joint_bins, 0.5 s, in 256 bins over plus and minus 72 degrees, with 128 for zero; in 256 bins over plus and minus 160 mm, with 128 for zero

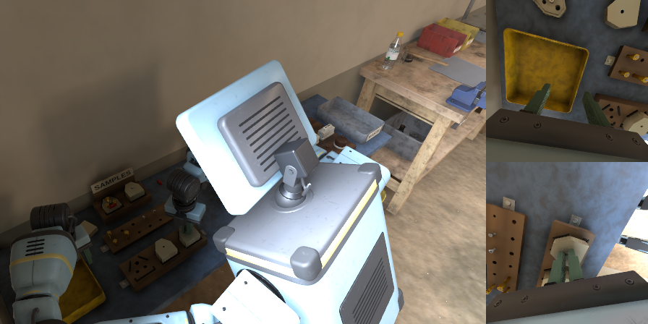R joints 123 6 -94 100 94 -86 164, 407 54 71, -1 0 -100, -94 -34 1, 8. L joints 129 56 -99 94 -84 89 -153, 536 347 98, -1 0 -100, -18 -98 0, 62. Torso joints 387. Base. Camera -72 498 973, 40 -61 -68, -79 -61 7

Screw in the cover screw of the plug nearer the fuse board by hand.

128 128 128 128 128 128 128 53 128 128 128 128 128 128 128 144 128 128 128 128
